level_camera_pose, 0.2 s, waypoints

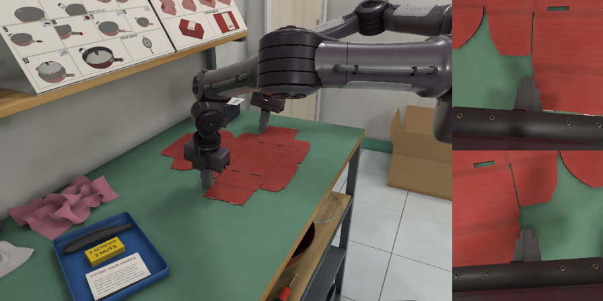R 108 498 1184, -20 98 0, -84 -17 51, 0. L -76 498 811, -8 98 17, 86 16 -49, 0. Base. Camera 512, -2 44 90, 100 5 0
R527624546480598500416483551000 L481624453492598517586516451000 B500500500

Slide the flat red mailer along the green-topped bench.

R536625540483598499416486552000 L491626446494599516586513451000
